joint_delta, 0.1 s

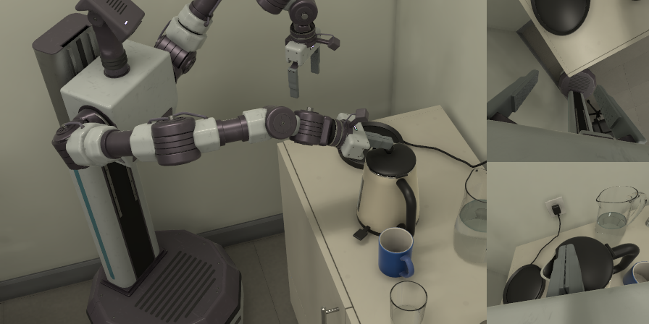R joints 115 4 -115 64 -21 0 126, 766 132 233, 69 58 -43, 65 -76 0, 0. L joints 154 28 -137 98 -77 51 142, 462 261 233, 0 0 -100, 0 -100 0, 104. Torso joints 587. Camera 1244 -1101 1444, -43 58 -69, 85 52 -9

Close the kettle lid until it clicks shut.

R497498499497498504499500 L499500499498500500499500
